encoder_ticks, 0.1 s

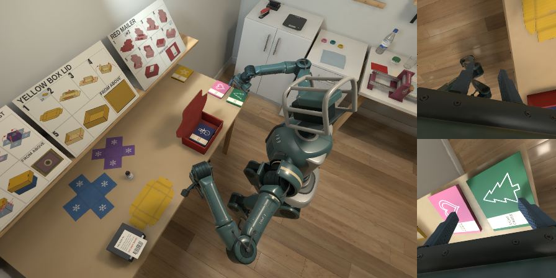R joints 99 73 -108 105 -103 69 -42, 482 -395 857, 29 -8 -95, -93 20 -30, 110. L joints 130 87 -113 123 -79 104 -84, 326 383 972, 0 1 -100, 86 -50 -1, 45. Torso joints 317. Base. Camera 168 716 1957, 22 -51 -83, -88 -48 6
3179,2876,822,3248,872,2834,1570,110,3528,3040,763,3443,1144,3229,1093,45,317,0,0,2048

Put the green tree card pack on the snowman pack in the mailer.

3198,2920,839,3285,941,2875,1400,110,3528,3040,762,3443,1144,3229,1093,45,317,0,0,2048
